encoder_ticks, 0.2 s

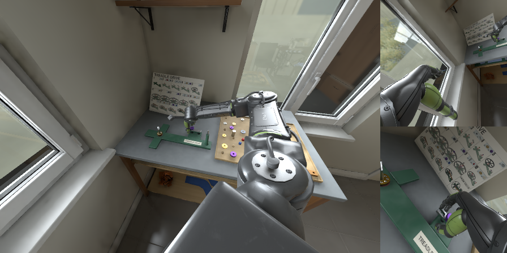R joints 75 74 -98 96 42 -59 85, 485 -493 60, -1 -2 -100, 73 -68 1, 40, tips 15 19 124, 24 75 125, 6 74 125, -10 40 66, -21 39 59. L joints 116 84 -31 130 -54 102 -142, 207 271 499, 24 -11 -97, -87 43 -26, 96, tips 15 12 123, 21 -106 124, 4 -106 125, -13 -107 122, -28 -104 102. Torso joints 401. Base. Head -48 42. Camera 78 -62 617, 50 -55 -67, -74 -67 0
2900,2887,930,3135,2528,1374,3012,40,15,19,124,24,75,125,6,74,125,-10,40,66,-21,39,59,3367,3009,1693,3527,1435,3210,427,96,15,12,123,21,-106,124,4,-106,125,-13,-107,122,-28,-104,102,401,0,0,2048,1503,2526

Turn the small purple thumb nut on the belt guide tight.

2888,2938,930,3176,2517,1387,3012,40,16,20,124,24,75,125,6,74,125,-10,41,65,-21,39,59,3368,3009,1693,3527,1436,3210,428,96,15,12,123,21,-106,124,4,-106,125,-13,-107,122,-28,-104,102,401,0,0,2049,1503,2526
